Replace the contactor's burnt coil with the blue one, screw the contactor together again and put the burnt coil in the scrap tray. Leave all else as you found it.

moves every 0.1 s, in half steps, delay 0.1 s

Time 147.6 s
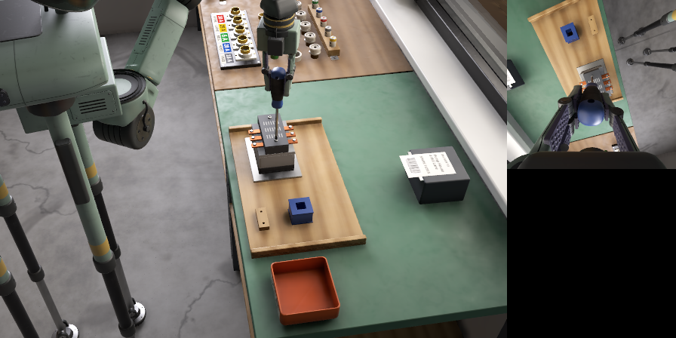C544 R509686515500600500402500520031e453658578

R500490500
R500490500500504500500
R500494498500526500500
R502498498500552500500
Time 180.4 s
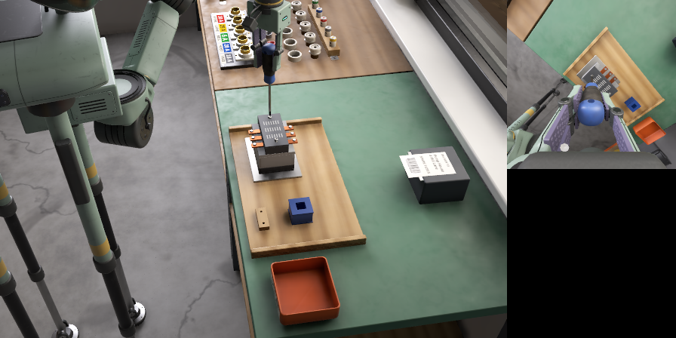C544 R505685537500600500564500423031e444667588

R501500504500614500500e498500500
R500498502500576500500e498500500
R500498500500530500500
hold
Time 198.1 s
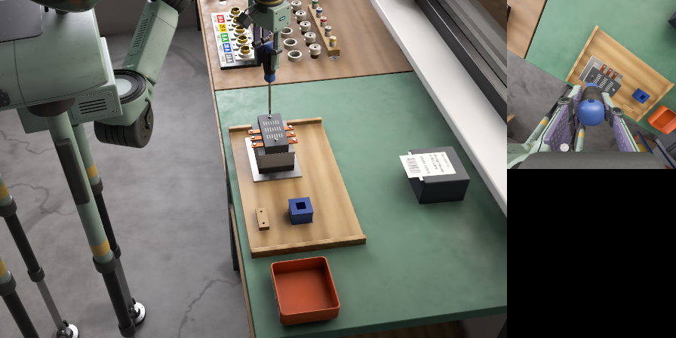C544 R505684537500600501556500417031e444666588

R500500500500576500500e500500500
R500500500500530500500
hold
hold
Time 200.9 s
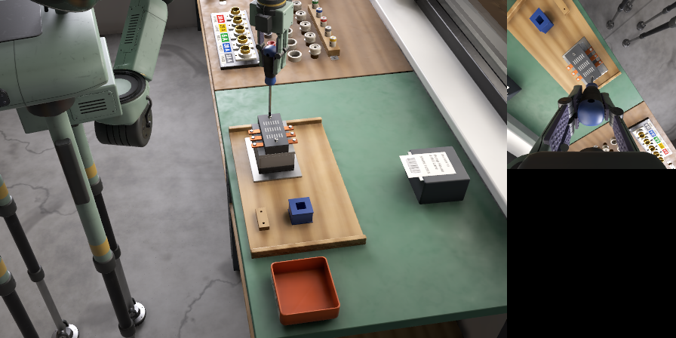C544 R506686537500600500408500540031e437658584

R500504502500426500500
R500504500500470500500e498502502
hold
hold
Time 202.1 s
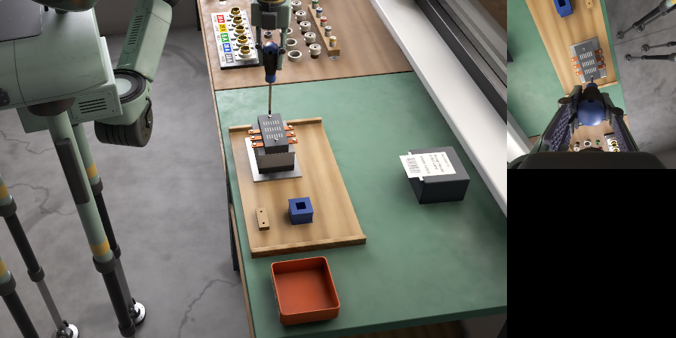C544 R506684537500600500405500532031e442663587

R500500498500620500500e523524507
R499500496502622500500e506506501
R499500496500622498500e500500500
R498500498500622500500e498500500
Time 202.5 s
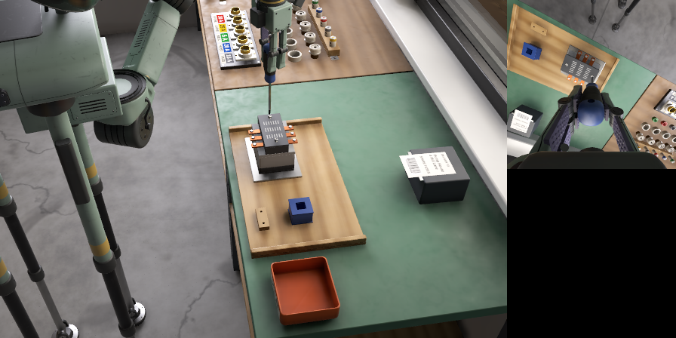C544 R506684536500600500454500589031e445666587

R498500500500624500500e498500500
R496500499500626500500e498498500
R496498499500624500500e498498502
R498500500500626500500e498498500
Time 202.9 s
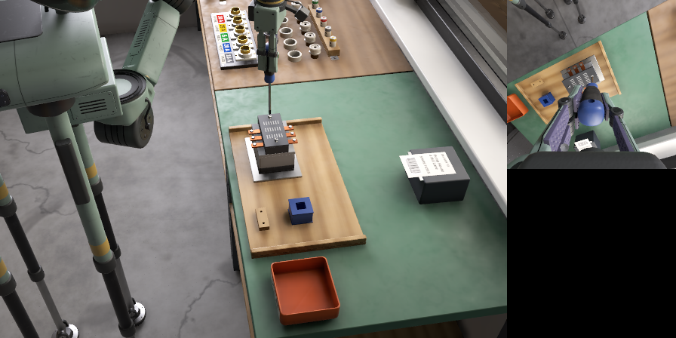C544 R505684536500600500540500592031e445666587

R498500502500626500500e496498499
R498500502500624500500e496498499
R498498502500626500500e498498500
R498500502500624500500e498500500
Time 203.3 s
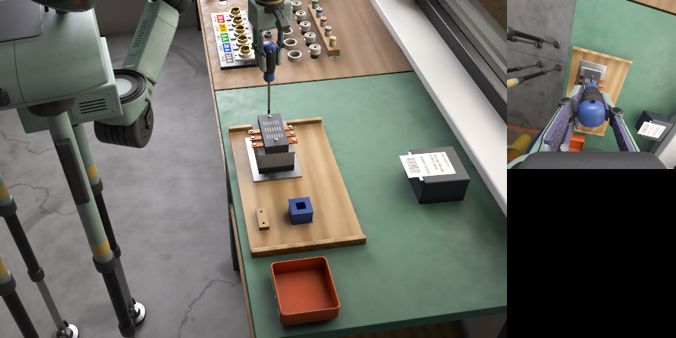C544 R505684536500600500599500515030e444666588

R499500504500626500500e498500500
R499500504500626500500e498498500
R500498502500624500500e498498500
R500500502502626500500e498498500
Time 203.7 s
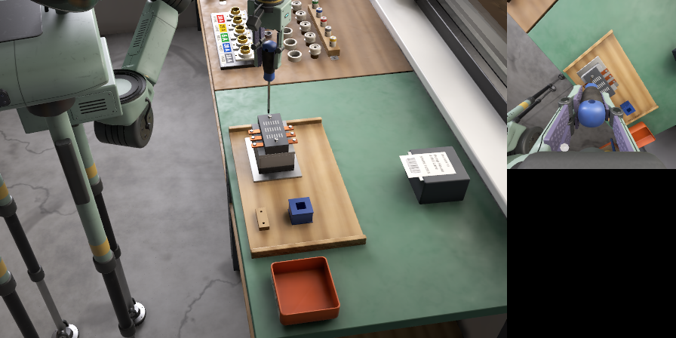C544 R505684537500600500580500441030e444666588

R502500502502626500500e500500500
R502500502500616500500e500500500
R502500500500574500500e500500500
hold
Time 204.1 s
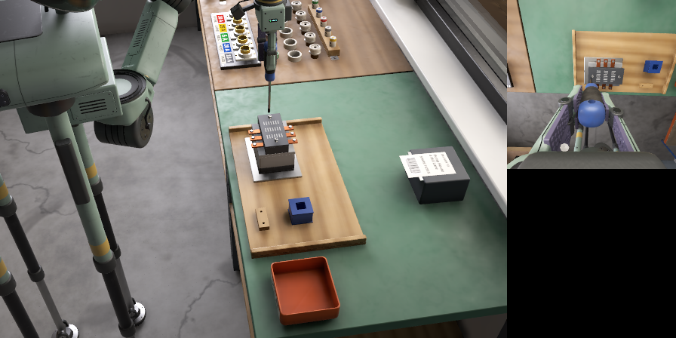C544 R505684537500600500506500400030e444666588

hold
R500498500500500500500
hold
R500500500
R500504498498500500500
R503506494
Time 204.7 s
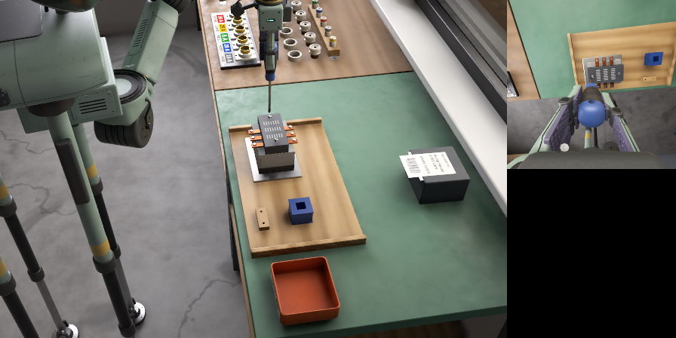C544 R505684537500600501504501400030e444666588

hold
R500502498
R500504500
R500510500500496500500
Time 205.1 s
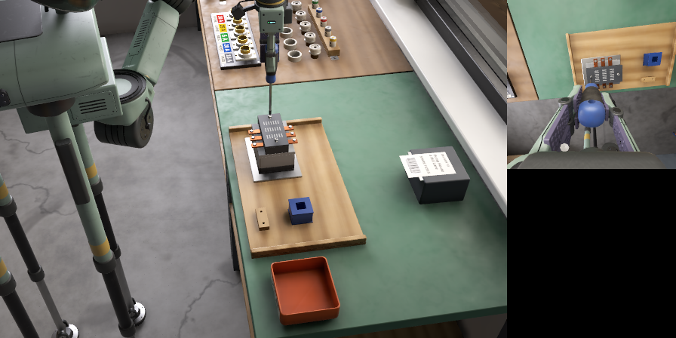C544 R505685537500600500504500400030e444667588

R500510500500478500500
R500508500500452500500e472476494
R500506500500420500500e459462487
R500506500500398500500e471472488
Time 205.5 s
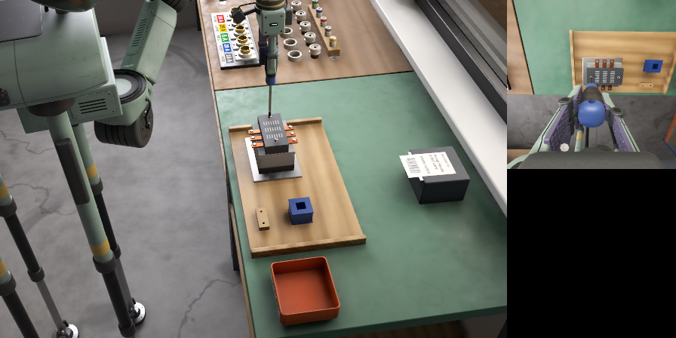C544 R505687537500600500520500402030e442665588

R502506500500386500500e488490496
R502506500500382500500e500502502
R502506500500380500500e503508504
R502506502500382500500e503508504
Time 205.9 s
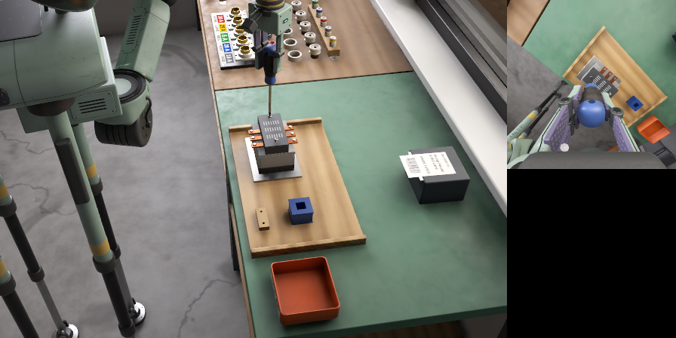C544 R505686537500600500589500454030e438661586

R502506502500380500500e501506504
R502506502500380500500e500502502
R502506500500382500500e498500500
R502506500500380500500e496498499
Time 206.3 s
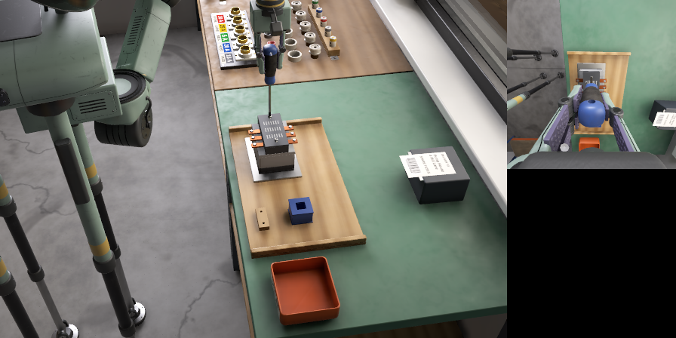C544 R505686537500600500597500525030e439661586

R500506502500380500500e494498499
R500506502500382500500e496498499
R500506502502380500500e498500500
R500506500502382500500e502502502
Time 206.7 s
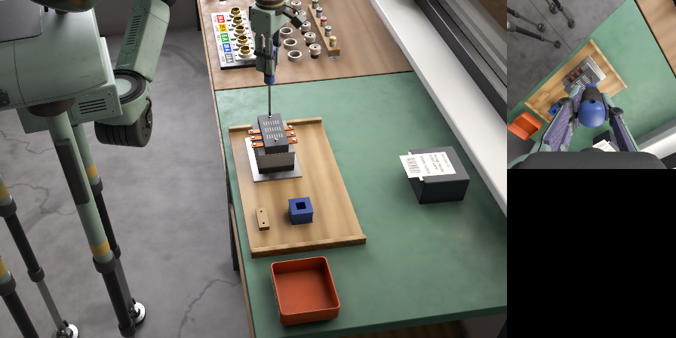C544 R505686537500600500544500590030e438661586

R500506500502380500500e505508505
R500506502500384500500e506506503
R500506502500380500500e502504502
R500506500500382500500e500500500
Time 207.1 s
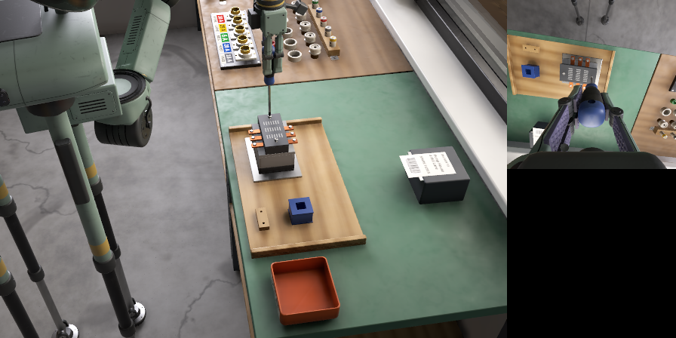C544 R505686537500600500452500588030e438661586

R500506500502382502500e500500500
R500506500500382502500e498498498
R500506500500380502500e496498499
R500506500500390500500e500500500
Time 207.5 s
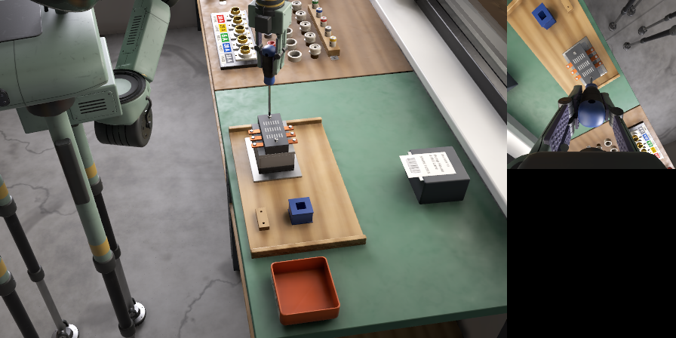C544 R505686537500600500406500533030e438661586

R500506500500428500500
hold
hold
R502506500500500502500
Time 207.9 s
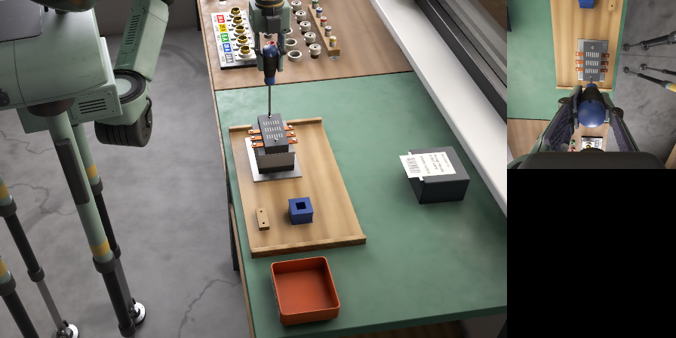C544 R505686537500600500402500481030e437660586

hold
hold
R500500500500482500500e496494498
R500494500500462500500e493490493
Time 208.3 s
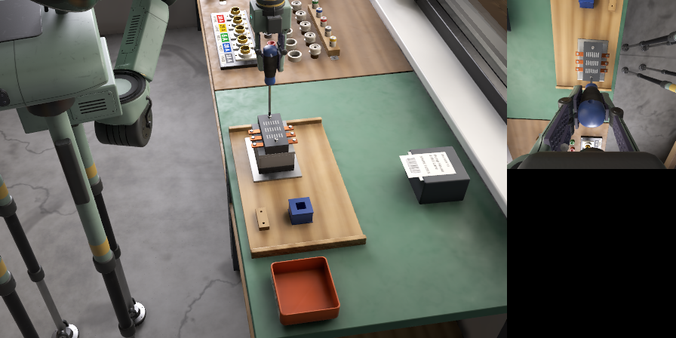C544 R505686537500600500402500480030e437660585

R500490500500452500500e497492494
R500486500500454500500e502496496
R500490498500472500500e504498499
R500496498500492500500
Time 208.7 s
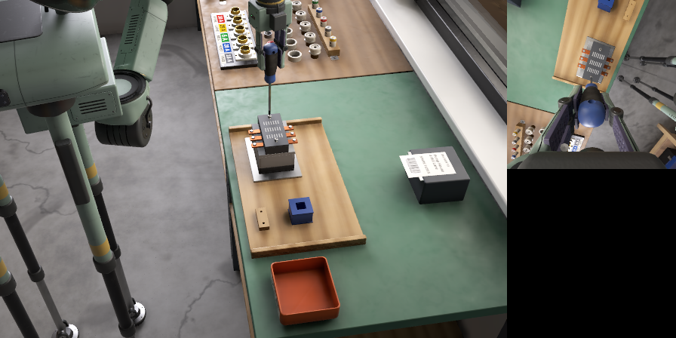C544 R505685537500600500412500452030e437658584

R500498500500508500500
R502498500500520500500
R506496499500538500500
R510496497500556500500
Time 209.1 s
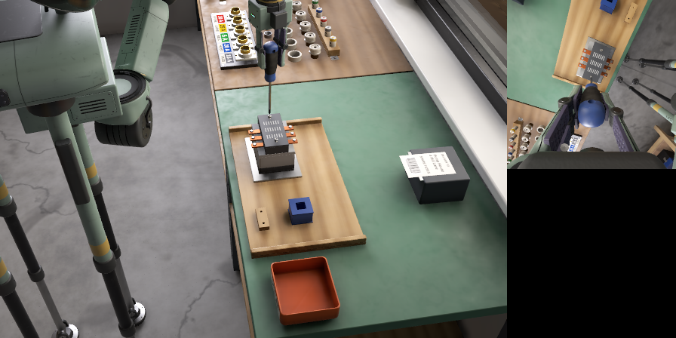C544 R505684537500600500411500454030e438659585

R513494496500576500500
R515494496502594500500e542524501
R519494496502604500500e527506493
R521494495500610500500e517494490
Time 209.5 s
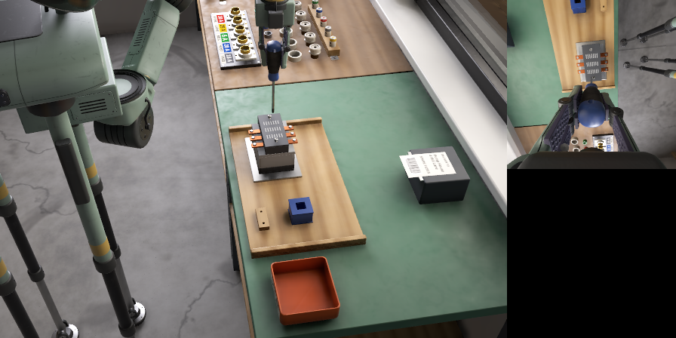C544 R508683536500600500400500505030e446664586

R527496491500614500500e520494488
R534498490500614500500e526496487
R535500490500614500500e528498485
R536500488500614498500e528500485
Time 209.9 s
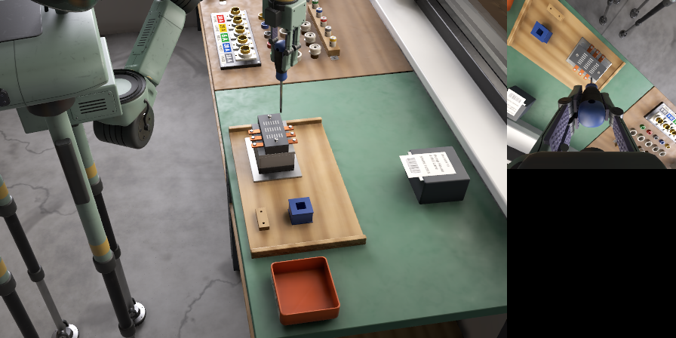C544 R513682534499600500434499575030e451664583

R536500488500614498500e528500485
R535500490500614500500e528500483
R535500490500612500500e528500483
R538504487500612500500e531500482
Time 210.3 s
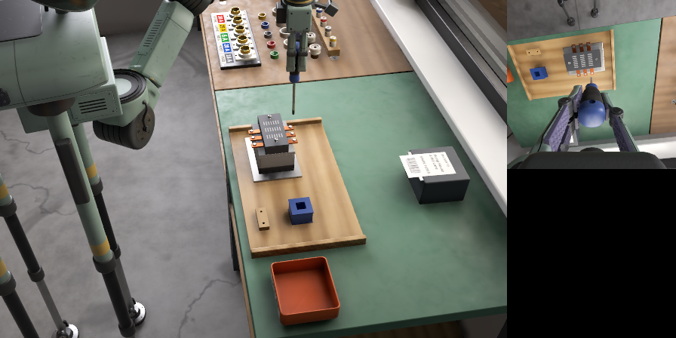C544 R521682532499600501510499600030e457663580

R543516477506606503500e540500473
R551534466511600505500e553502462
R558550455517594508500e564508454
R561560449521590509500e571512449
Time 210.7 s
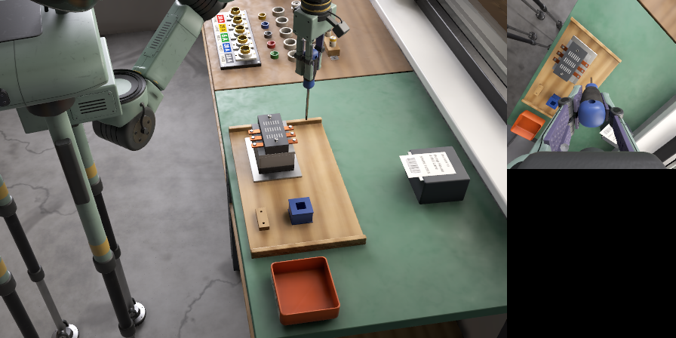C544 R532687527498600506581498558030e470664571

R557562449523582509500e567518448
R548560452521570507500
R534560456522548505500
R519562460524528503500
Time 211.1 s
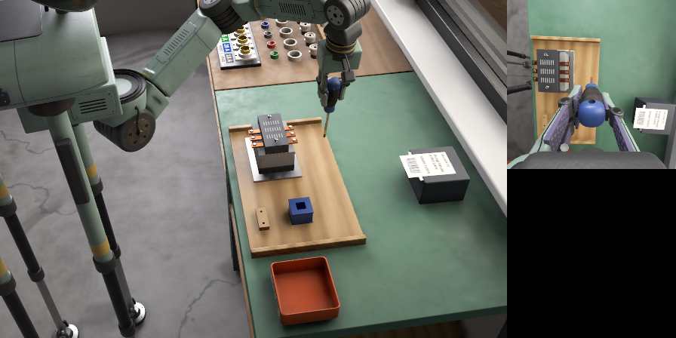C544 R542698517499598521599499512030e480667563

R509560465524510501500
R503558464522504501500
R498548466514500500500
R498538466508500499500
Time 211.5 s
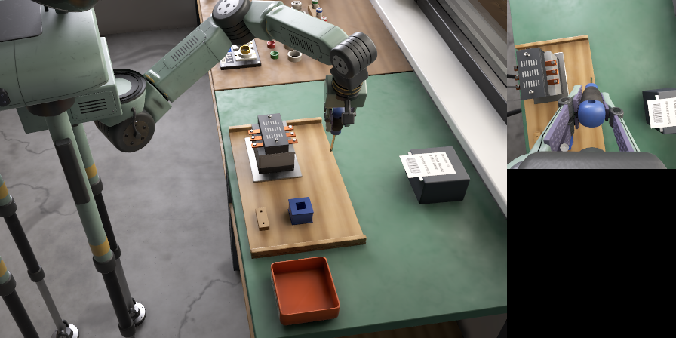C544 R545711510500593538600500499030e487669555

R499528464
R500526456498500500500
R501538442486500500500
R501548432474500501500
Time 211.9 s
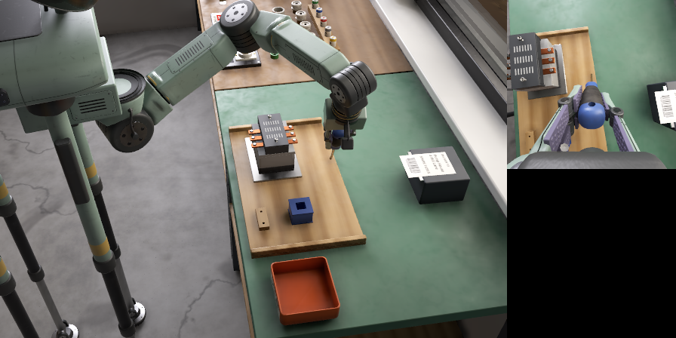C544 R544717502501591542600499499031e492671549

R499558429466500500500
R498560435464500501500
R499564443464500501500
R502566452466500500500
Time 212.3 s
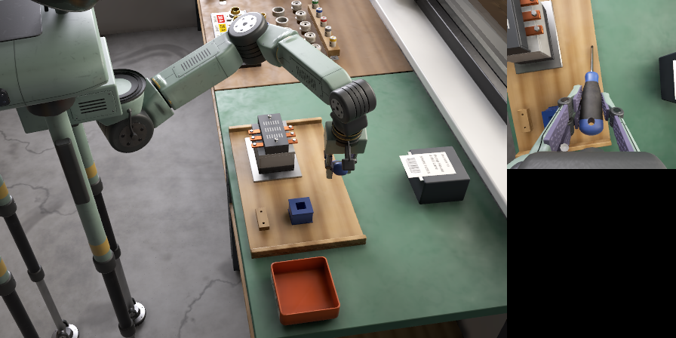C544 R544729488501597524600500499031e496679549

R500558466472500500500
R501548476476500499500
R500540484482500500500
R500534488
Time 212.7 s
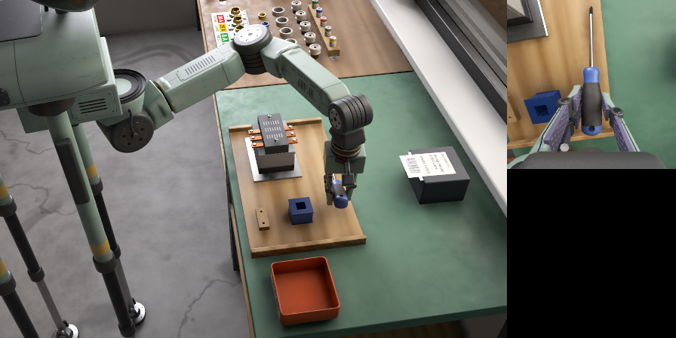C544 R544741480501600505600499499031e497689554

R499532492494500501500
R499526494
R500516498
hold
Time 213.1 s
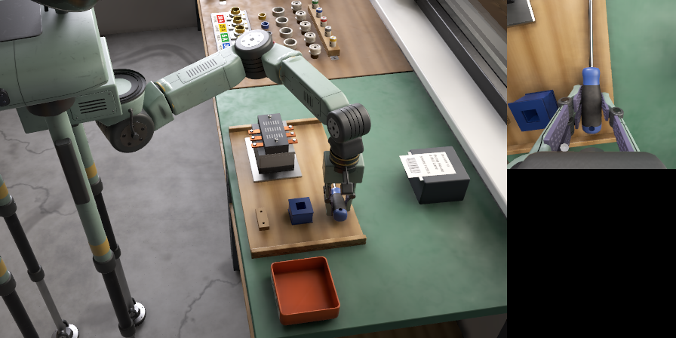C544 R544747478501600502600499498030e498693555

hold
hold
R500502498496498499517
hold
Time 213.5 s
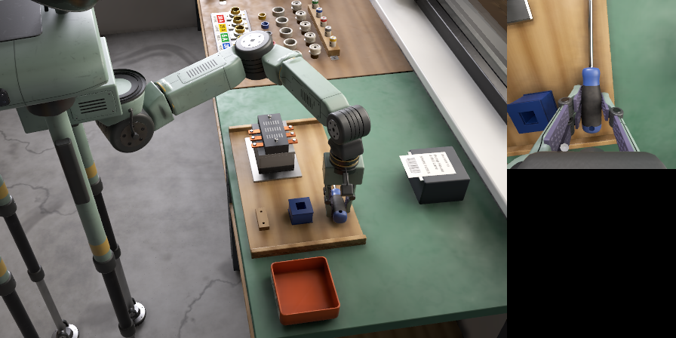C544 R544747478500600501600500499030e498693555

R500500500
hold
hold
hold
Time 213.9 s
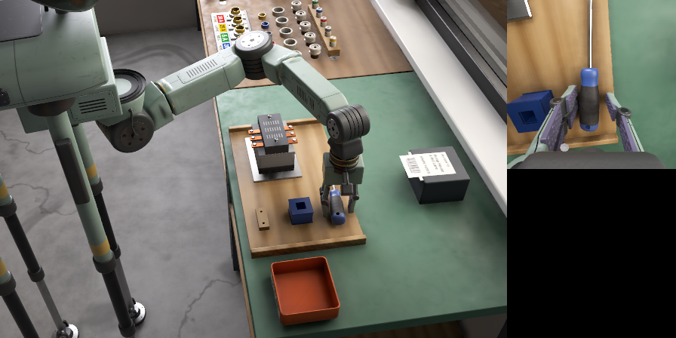C544 R544748478501600500600499499047e497694555

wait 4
R500490502
R498474504
R493452507
R488432515
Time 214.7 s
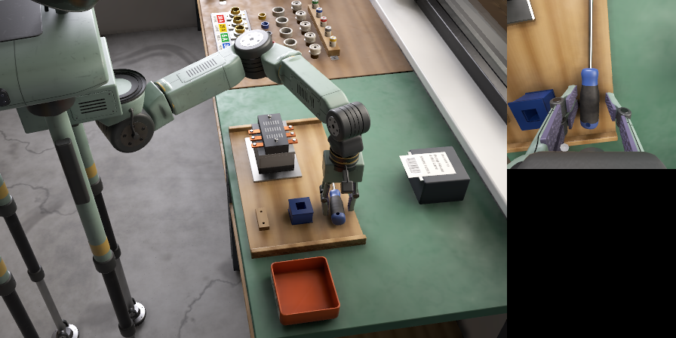C544 R544745478501600500600499499047e497693556

R478422529500498500500
R468418542500496500522
R457426555502494502500
R449436564502494502500
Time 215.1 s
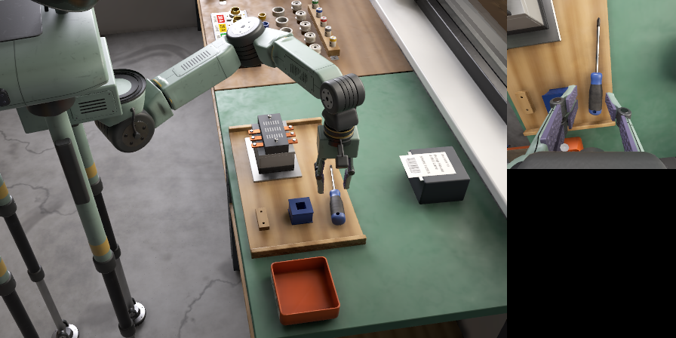C544 R540730484501600500600499501048e492685560

R444450572500494500500
R440458575500494500500
R438466579500492502500
R435474580502492502500
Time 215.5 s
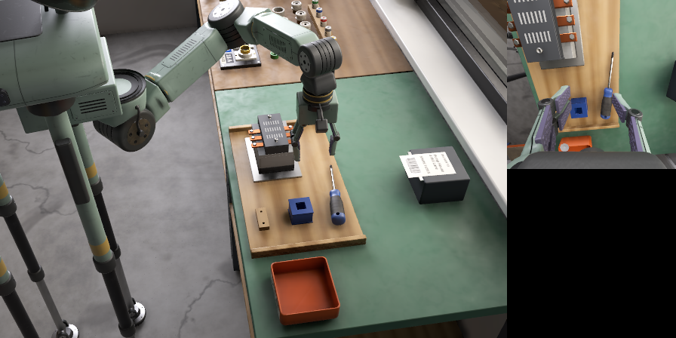C544 R528718498502600500600498505069e481680572

R435484582500492502500
R435492582500492502500
R442500575502494502500e415498552
R449508566502494502500e416492542
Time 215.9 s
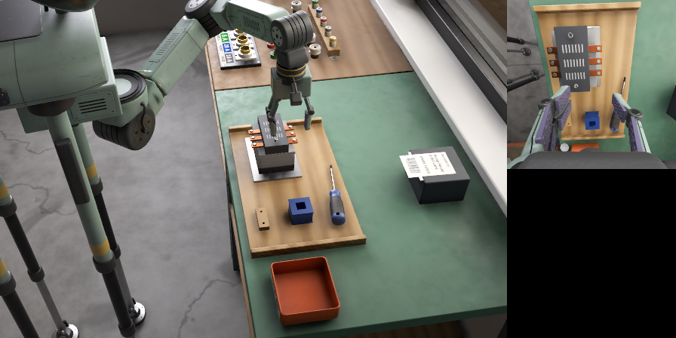C544 R515714515501600500599499511069e465681585

R464512546e440498529
R478514527500498502500
R493510511
hold
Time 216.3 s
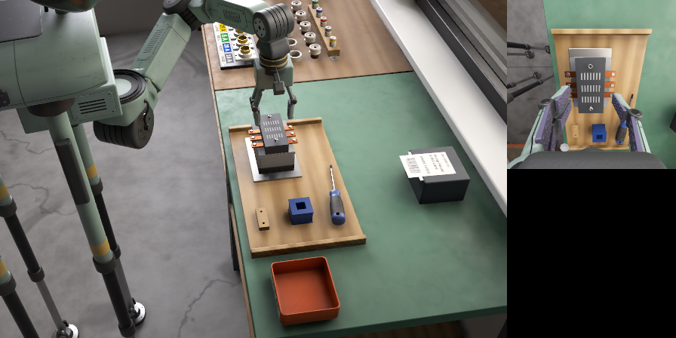C544 R507717525501600500599499513069e451681593

hold
hold
R500512498
R500526498500498502500
R502542498
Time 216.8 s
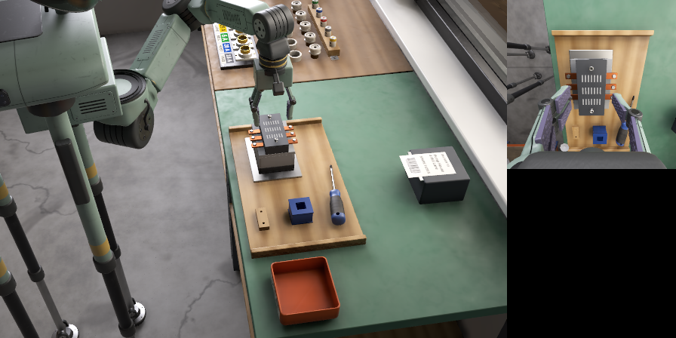C544 R507718525500600500599500514069e452682593

R502548500
R500542500
R500528500
R500514500
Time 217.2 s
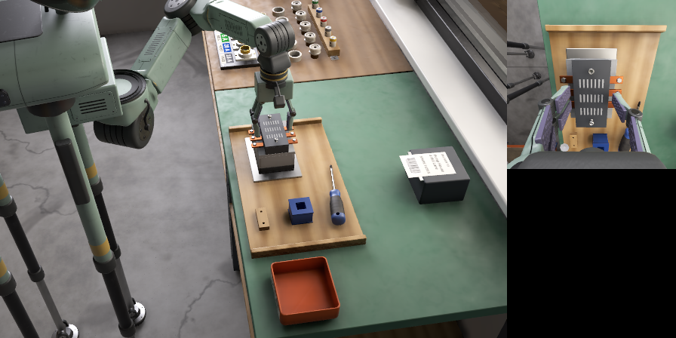C544 R507727525500600500599500514069e452686594

hold
hold
R500500500500500500485
hold
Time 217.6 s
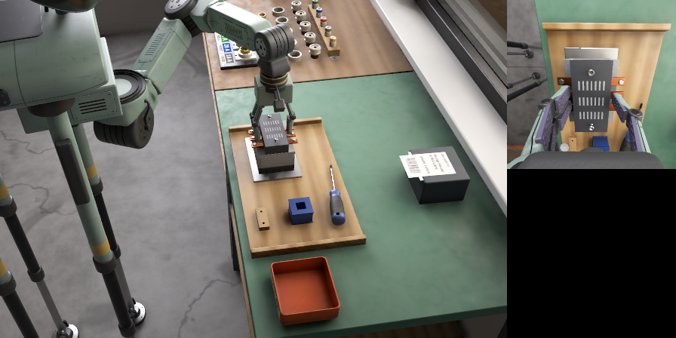C544 R507728525500600500599500514069e452686594

hold
hold
hold
hold
